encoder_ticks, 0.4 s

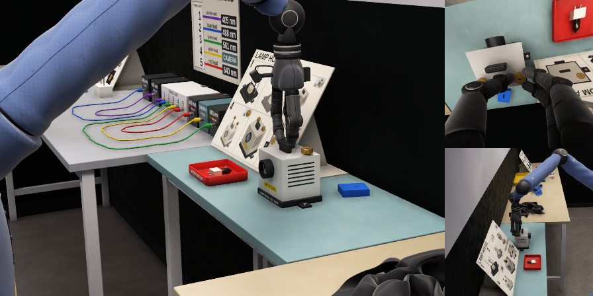R joints 131 5 -119 85 -69 41 86, 793 90 130, 1 0 -100, 15 99 0, 14, tips 0 -20 176, 15 15 177, -15 17 178. Torso joints 448. Base. Camera 170 -1401 525, 29 92 -25, 95 -31 -3
3533,2107,689,3019,1267,2519,3026,14,0,-20,176,15,15,177,-15,17,178,448,0,0,2048

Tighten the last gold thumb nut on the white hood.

3533,2108,689,3019,1267,2519,3026,22,0,-24,177,15,19,177,-15,21,178,448,0,0,2048
